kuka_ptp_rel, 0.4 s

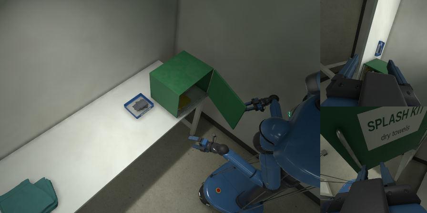R joints 39 -11 112 66 -103 -84, 406 -226 985, 46 78 -43, 86 -51 0, 38. L joints 15 -35 133 -14 -37 105, 400 334 1011, 81 36 -45, 41 18 89, 85. Torso joints 757. Base. Camera 23 870 2270, 49 -33 -80, -56 -83 0

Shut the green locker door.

R: PTP_REL {A1 -2.64, A2 -0.62, A3 0.16, A4 3.48, A5 -5.43, A6 -1.93}
L: PTP_REL {A1 0.02, A2 0.10, A3 -0.07, A4 0.04, A5 -0.05, A6 -0.05}
